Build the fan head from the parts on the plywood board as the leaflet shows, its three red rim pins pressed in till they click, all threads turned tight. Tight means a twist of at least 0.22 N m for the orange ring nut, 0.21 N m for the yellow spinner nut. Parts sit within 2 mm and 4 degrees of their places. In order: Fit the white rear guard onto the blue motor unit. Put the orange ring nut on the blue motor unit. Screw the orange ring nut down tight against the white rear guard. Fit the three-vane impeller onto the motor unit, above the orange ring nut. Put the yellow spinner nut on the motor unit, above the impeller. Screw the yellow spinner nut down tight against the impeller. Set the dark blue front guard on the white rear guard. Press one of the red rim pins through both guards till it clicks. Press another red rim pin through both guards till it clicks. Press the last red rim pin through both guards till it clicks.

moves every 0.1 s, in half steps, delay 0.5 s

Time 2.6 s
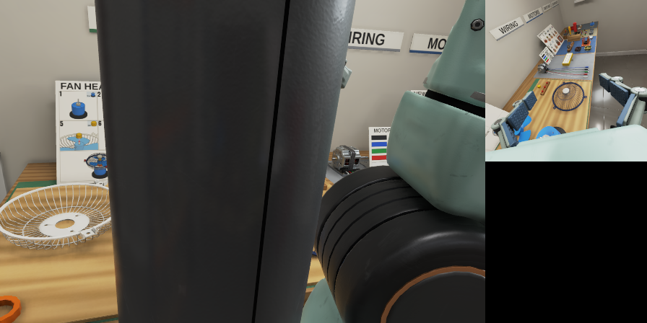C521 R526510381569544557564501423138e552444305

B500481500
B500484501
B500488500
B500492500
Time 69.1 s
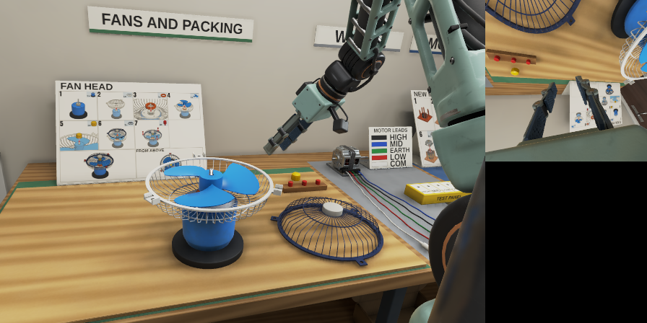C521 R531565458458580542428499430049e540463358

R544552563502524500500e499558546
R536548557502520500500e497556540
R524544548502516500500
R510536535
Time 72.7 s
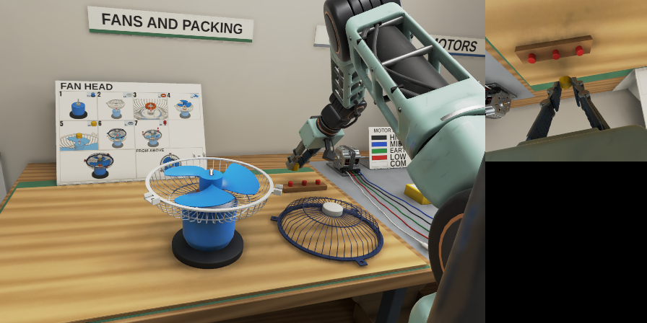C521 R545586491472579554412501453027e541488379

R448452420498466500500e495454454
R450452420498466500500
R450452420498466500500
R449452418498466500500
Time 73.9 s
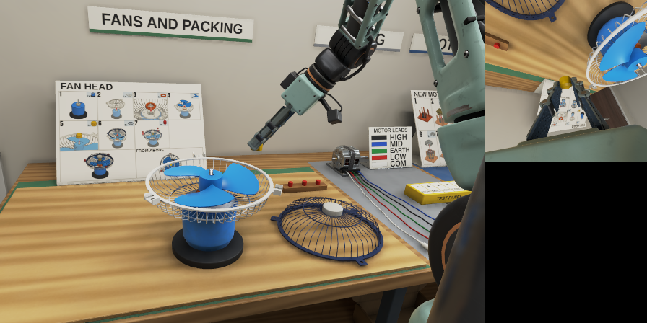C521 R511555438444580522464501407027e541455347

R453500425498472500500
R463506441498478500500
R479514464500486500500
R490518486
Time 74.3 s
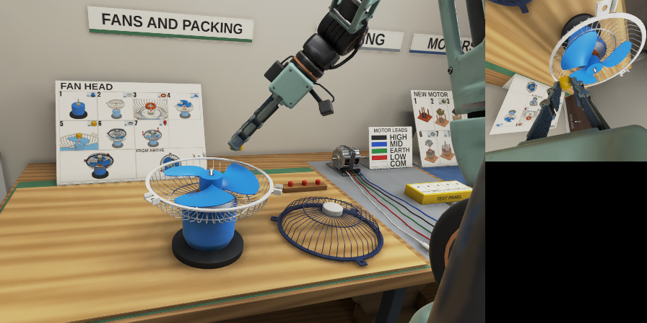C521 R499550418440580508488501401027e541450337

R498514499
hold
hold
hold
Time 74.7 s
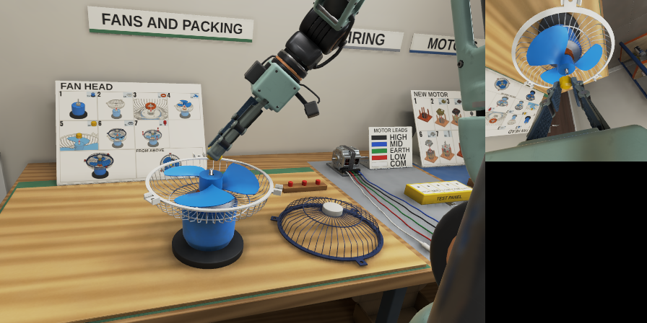C521 R491551406440580498505501400027e541449333

R500502500
R500508500
R500512500498500500500
R500512502
R500510502
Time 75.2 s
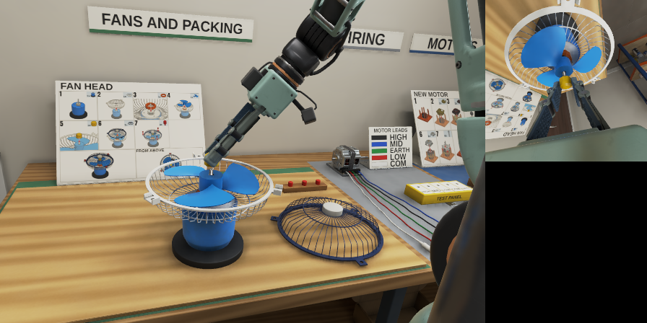C521 R491553405440580497505500400027e541449334

R500510500
R500512500
R500514500
hold
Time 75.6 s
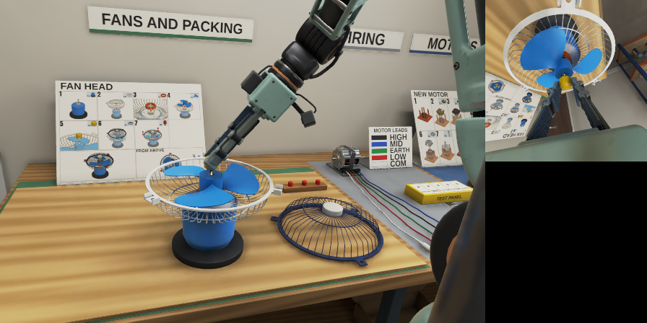C521 R491555405439579497505500400027e540450335

R500500500
hold
hold
hold
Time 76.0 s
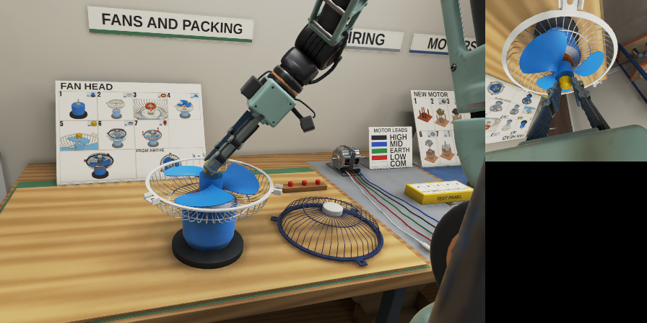C521 R491557405439579497505500400027e540450337

R500500502
hold
R500500502500500500522
hold
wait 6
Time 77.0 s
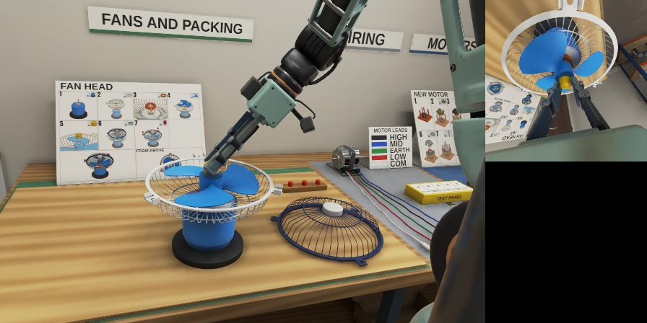C521 R491557405439579497505500400027e540450337

R500500500501494498500
R498500500503476489500
R495500503505456480500
R495500503508442473500
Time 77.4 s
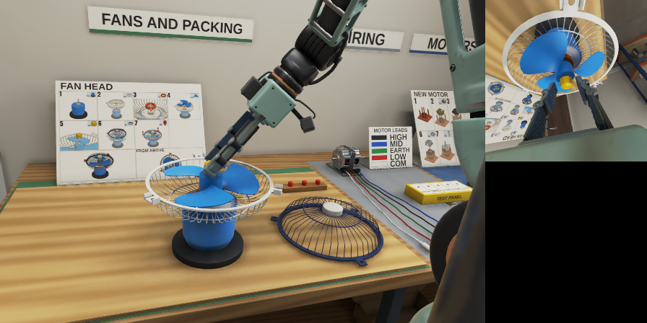C521 R491557405439579497505500400049e540450337

R494500501511434470500
R496500499514434472500
R496500499519432475500
R496500499521432478500
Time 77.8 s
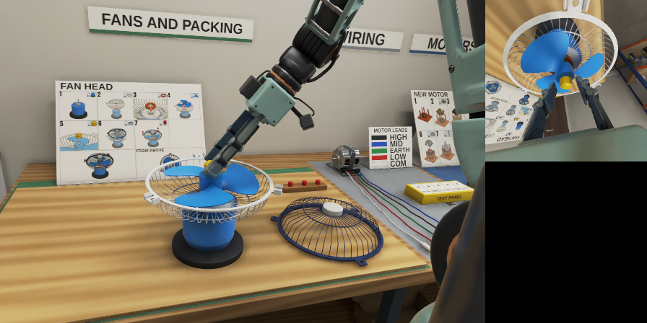C521 R491557406445583491517501402049e537452339

R496500499526432481500e472498480
R495500497529432483500
R497500495530434487500
R500500498527444491500
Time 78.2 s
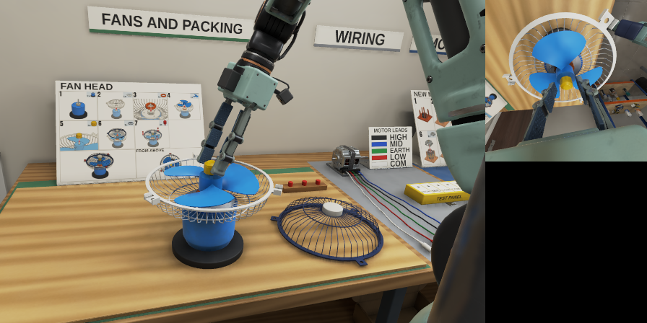C521 R490557406472593478562500422049e530456344

R500502498519456495500
R500500498510476498500
hold
hold
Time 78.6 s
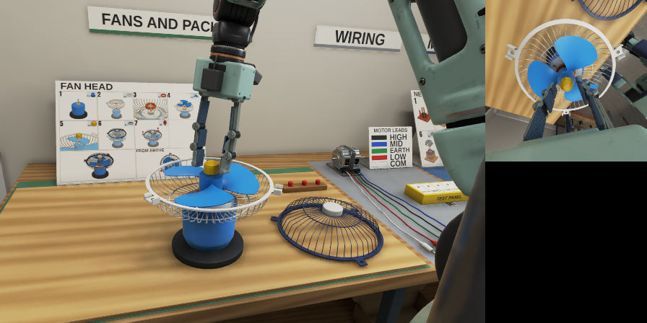C521 R489557406495599489593500464049e526454338

R502504500500502500460
R502506500500506500460
R502504500500532500460
R502502500500562500460
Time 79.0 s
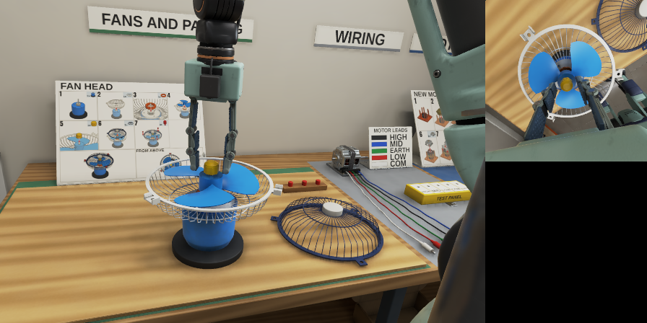C521 R489557405500600500600500490049e528452334

R500500500500586500470
R500500500500600500500e481504488
R500500500500604500500
R500500500500606500500
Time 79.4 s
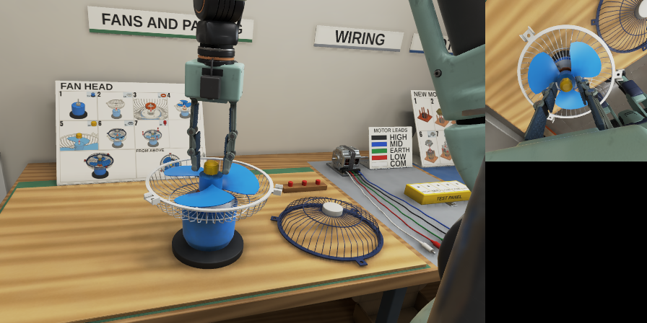C521 R489558405500600501599500485036e527452334

R500500500500608500500
R500500500500608500500e479506489
R500500500500606500500
R500500500500604500500
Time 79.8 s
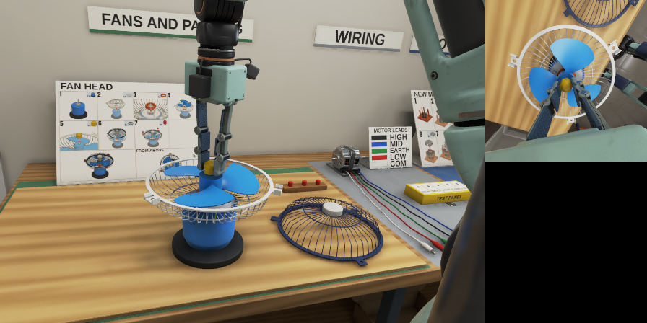C521 R489558405500600501569500427027e524453332

R500500500500606500500
R500500500500606500500e474508488
R500500500500608500500
R500500500500606500500
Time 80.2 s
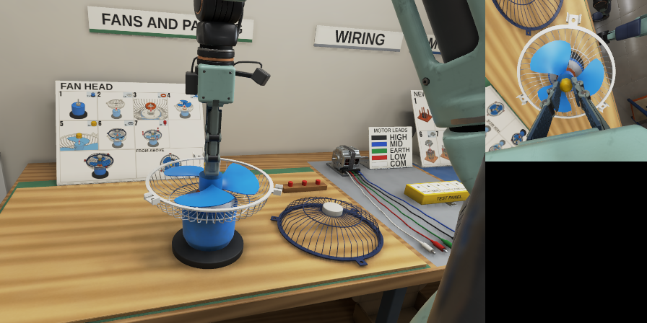C521 R489558405501600500494500400027e520454330

R500500500498608500500e472510488
R500500500498608500500
R500500500500606500500
R500500500500606500500e472516486
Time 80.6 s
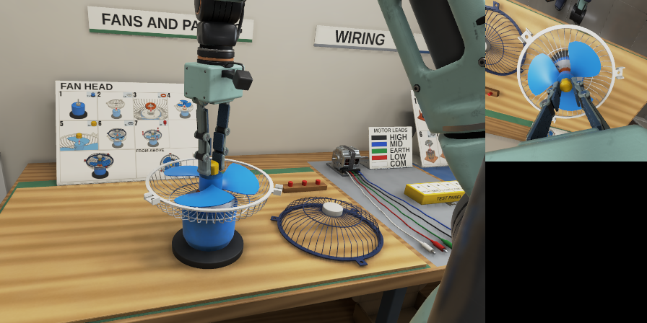C521 R489558405501600500424501435027e515456327

R500500500500606500500
R500502500500608500500
R500502500500608500500e464520486
R500502500500606500500
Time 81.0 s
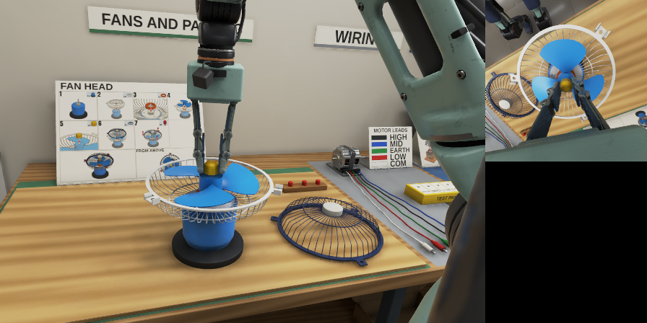C521 R489558405500600499401500511027e509458325

R500502500500606498500
R500502500500608498500e462530489
R500502500500604500500
R500502500500606500500e463534491
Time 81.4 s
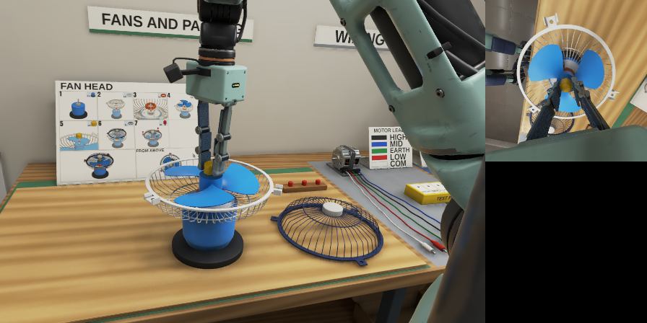C521 R489558405500600500440500580027e502462322

R500502500498606500500
R500502500498604500500
R500502500498592500500e468534497
R500502500498576500500
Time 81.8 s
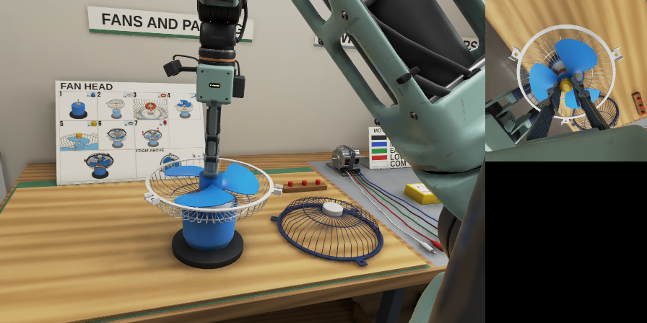C521 R489558405500600500518500598027e495468319

R500502500498544500500
R500500500500514500500
hold
hold
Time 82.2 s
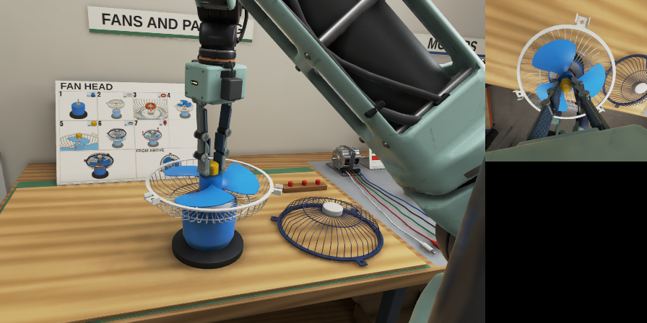C521 R489558405499600501582500557027e487475317

R500500502500500500510
hold
hold
hold
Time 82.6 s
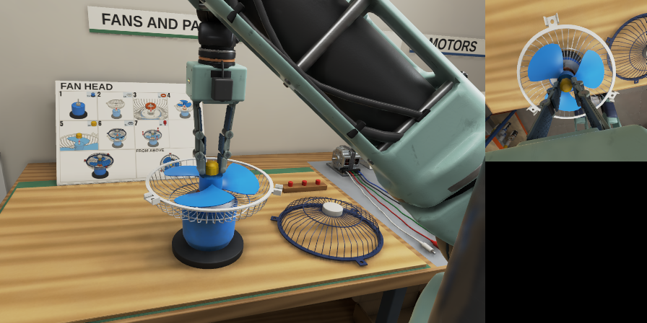C521 R489558405500600501594500533027e486477317

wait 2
R500500498500484500500
R500500498500454500500
R500500500500426500500
R502500501500406500500
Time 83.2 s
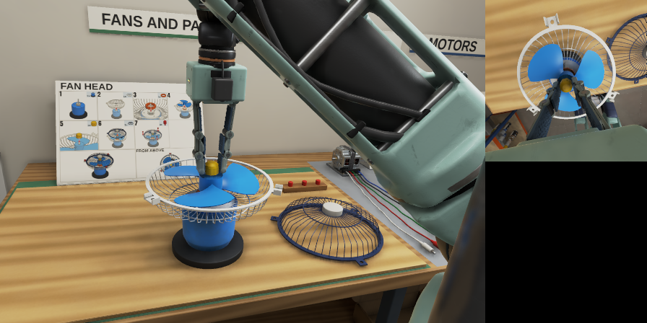C521 R489558405500600501594500533037e486477317

R500500500500398500500e529472507
R500500500500394500500
R500500498500394500500
R500498500500394500500
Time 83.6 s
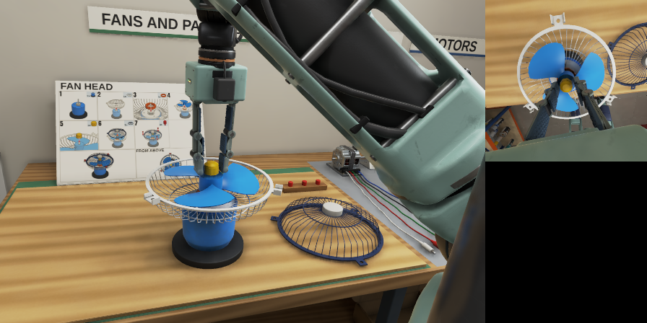C521 R489558405500600500584500554037e489474318

R500498500502396500500e533474508
R500500500500398502500
R500500500500396500500
R500500502500394500500e530482511
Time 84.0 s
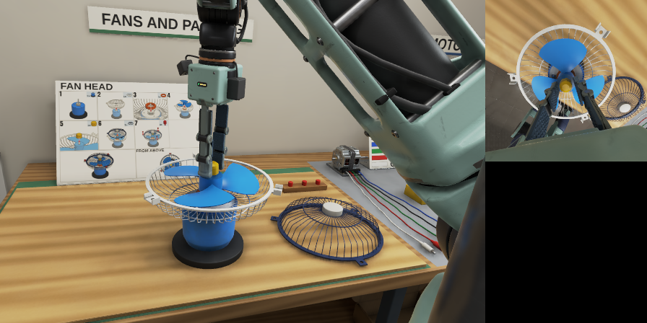C521 R489558405500600500522500597037e496467320

R500500498500394500500
R500500500500396502500
R502498500500398502500
R500500500500396500500e523488511
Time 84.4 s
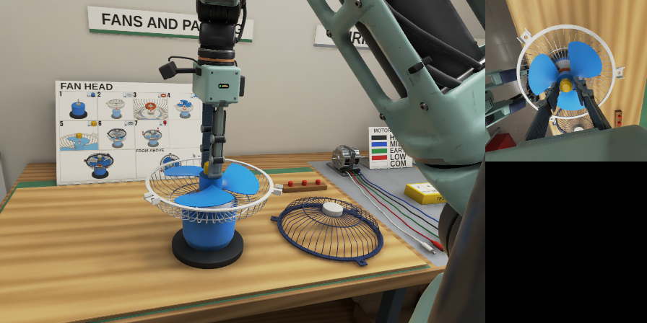C521 R489558405500600499446500584037e504461323

R500500500500396500500
R500500500500394500500
R500500500500396500500
R500500500500396500500e520494507
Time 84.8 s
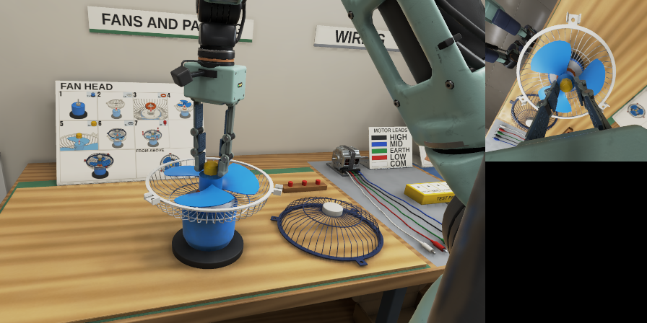C521 R489558405500600500402500519037e511457326

R500500500500394500500
R500498500500396500500
R500500500500396502500
R500500500500394502500e518494506
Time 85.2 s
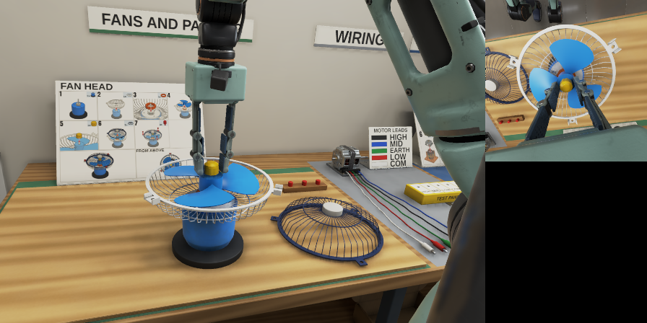C521 R489558405500600500417500444037e516455328

R500500500502398500500
R500500498502394500500
R500500500500396500500
R500500500500396500500
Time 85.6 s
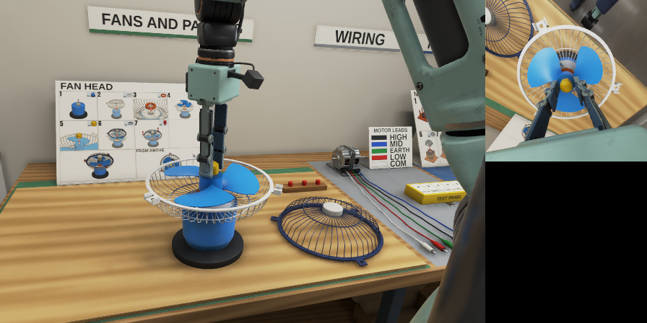C521 R489558405501600500484500401037e521454331

R500500500500404500500
R500500500500416500500e508498506
R500500500500440500500
R500500498500472500500
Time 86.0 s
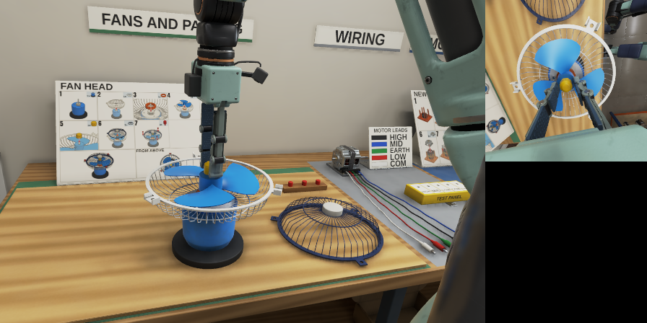C521 R489558405500600501560500420037e525453332

R500500500
hold
R500502500500502500463
hold
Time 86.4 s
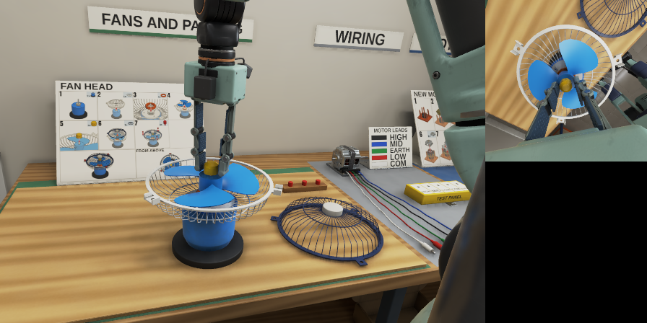C521 R489558405500600501597500475037e527452334

hold
hold
hold
hold
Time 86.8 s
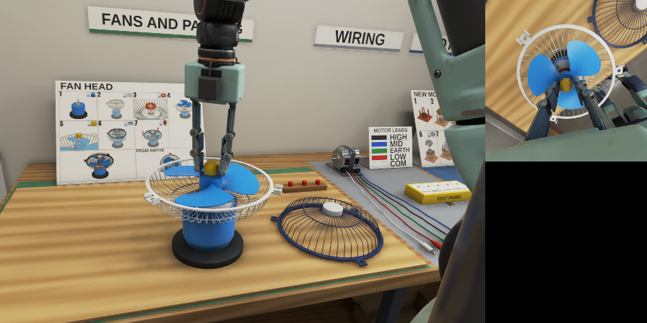C521 R489558405500600501598500482037e527452334

R500498500500516500500
R500498500500546500500
R500500500500576500500
R500500500500596500500
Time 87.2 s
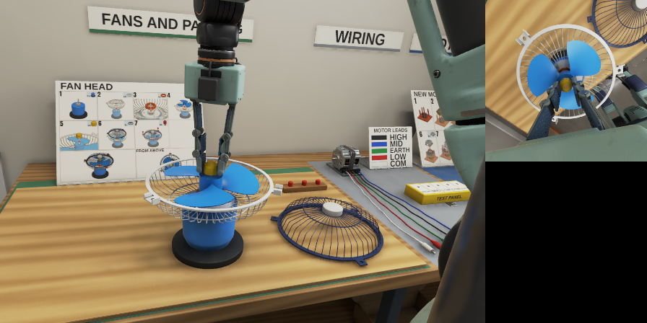C521 R489558405500600501598500481027e527452334

R502500500500604500500e481504490
R502500500498604500500
R502500500498608500500
R502500500500606500500
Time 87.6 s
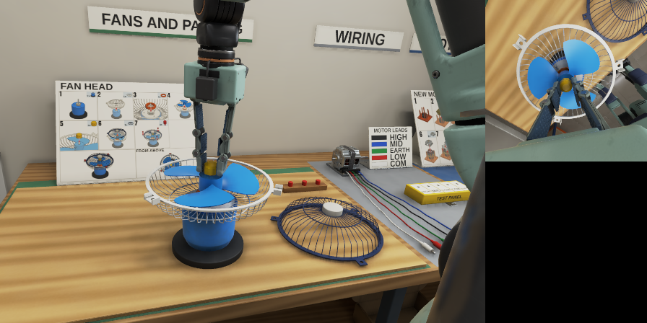C521 R489558405500600501591500459027e526453333

R502500500500604498500e475508490
R502500500498606499500
R502500500498608499500
R502500500498606500500
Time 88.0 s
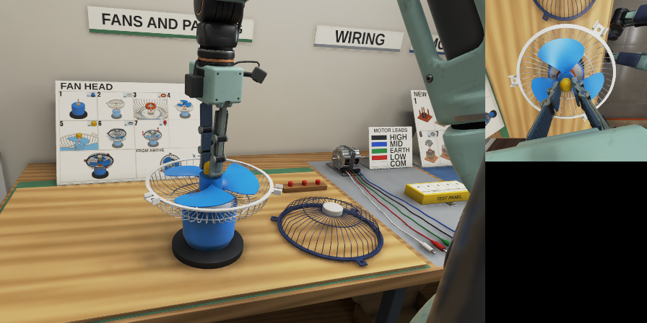C521 R489558405500600500535500406027e523453331

R502500500500606500500e472510488
R502500500498606500500
R502500500498608500500
R502500500498608500500
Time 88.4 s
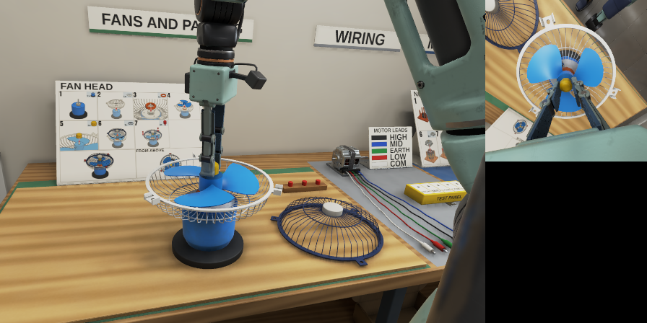C521 R489558405500600500456500410027e518455329

R501500498500608500500e468514487
R500500498500606500500
R500500498500606500500
R500500500498608500500e466520488
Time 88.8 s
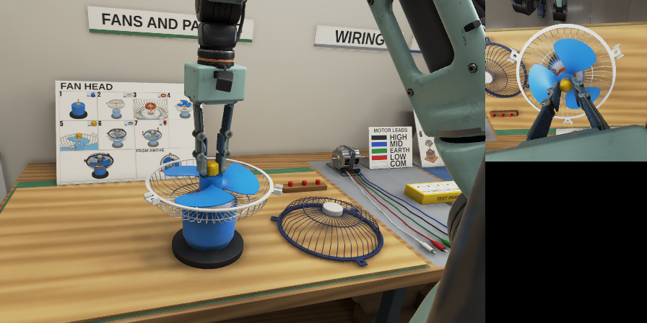C521 R489558405500600500405500469027e513457326

R500500500498606500500
R500500500500606498500
R500500500500606498500e464526486
R500500500500606500500
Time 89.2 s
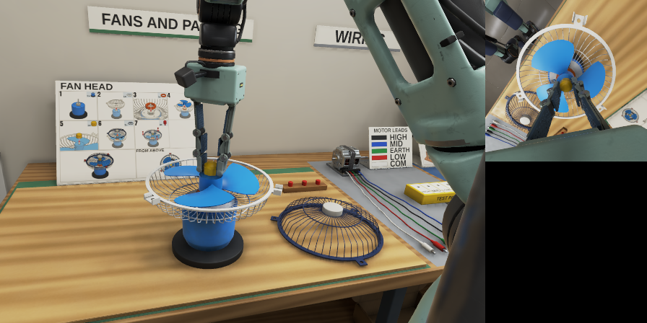C521 R489558405500600500413500549027e506460324

R500500500500608500500
R500500500498606499500e461534491
R500500500498606500500
R500500500498606500500
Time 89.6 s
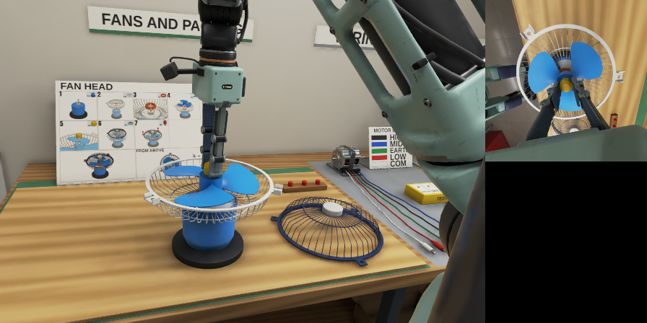C521 R489558405500600500474500597027e499465321

R500500502498598500500e468536495
R500500502500584500500
R500500502500560500500
R500500502500528500500
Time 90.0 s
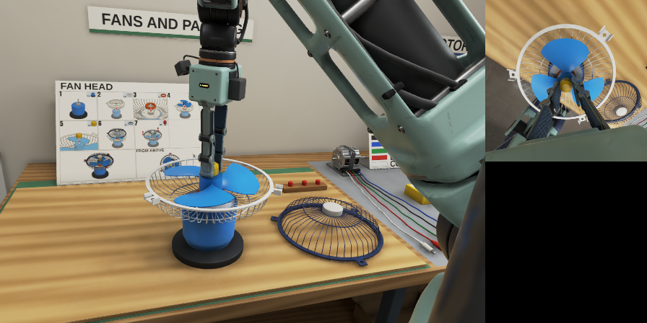C521 R489558405500600500553500585027e491471318

hold
hold
R500500502500500500510
hold
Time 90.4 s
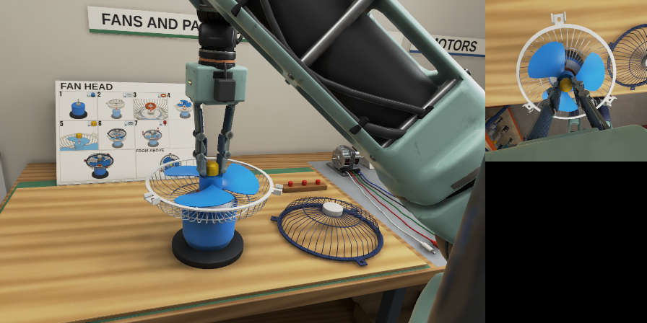C521 R489558405500600500595500531027e485478317

hold
hold
R500500500500494500500
R500500500500468500500
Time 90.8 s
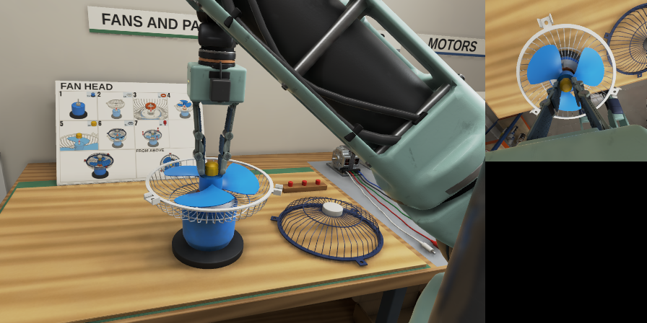C521 R489558405500600500597500524027e485478317

R500500500500438500500
R500500498500414500500e524474505
R500500500500400500500
R500500500500398500500
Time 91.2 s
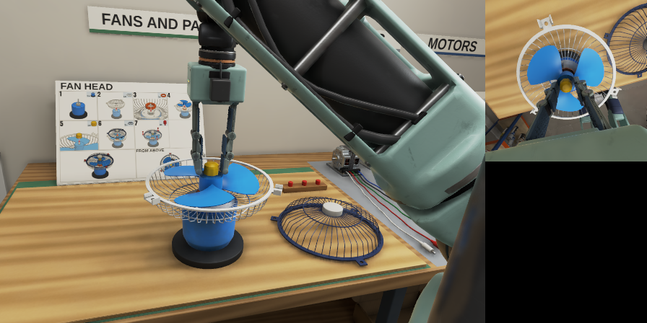C521 R489558405500600500597500525037e485478317

R500498500502396500500
R500498500502396500500e531472507
R500500498500396500500
R500500500500396500500
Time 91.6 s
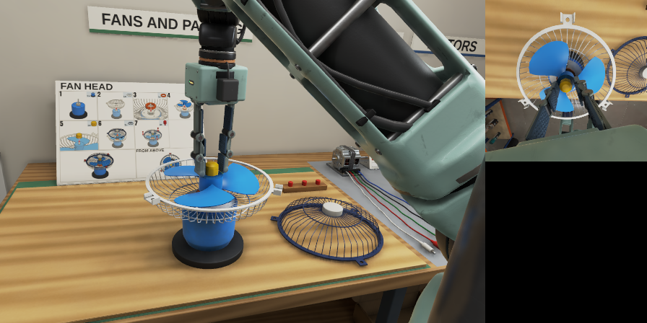C521 R489558405500600500573500569037e490472319

R500500500500394502500
R500500500500394500500e532480513
R502500500500398500500
R500500500500394500500
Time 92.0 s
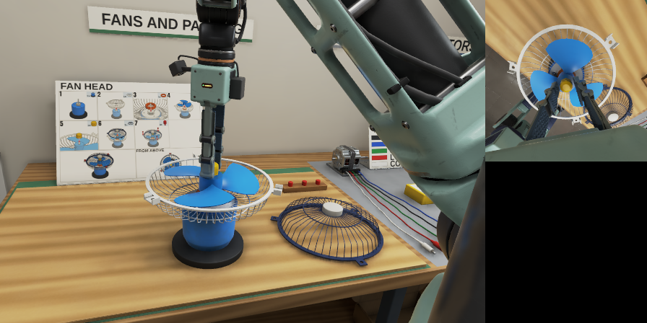C521 R489558405500600500492500600037e498465320

R502498500500394500500e528484512
R500500500500394500500
R498500500500394500500
R500500500500396500500
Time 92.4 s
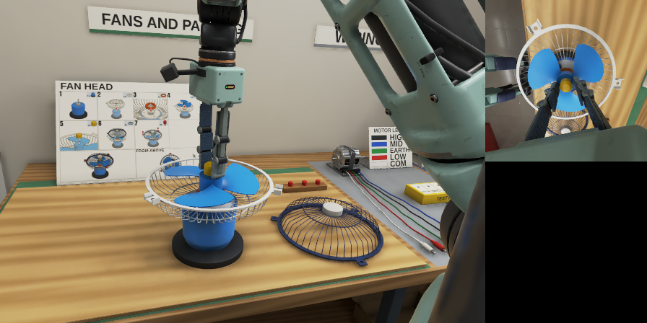C521 R489558405500600500429500571037e505460323

R500500500500398500500e523490509
R500500500500398500500
R500500500500396500500
R500500500500394502500
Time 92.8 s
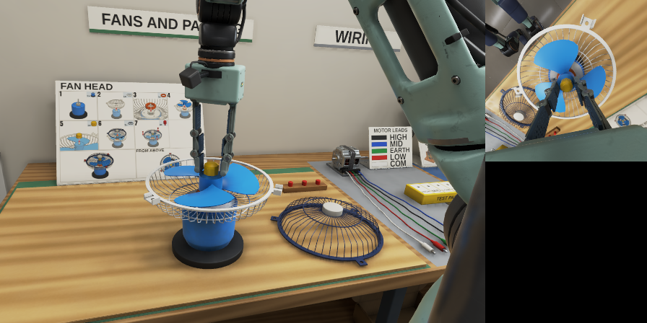C521 R489558405501600500400501498037e512457326

R500500500500396502500e518494508
R500500500500394500500
R500500498500396500500
R500498500500396500500
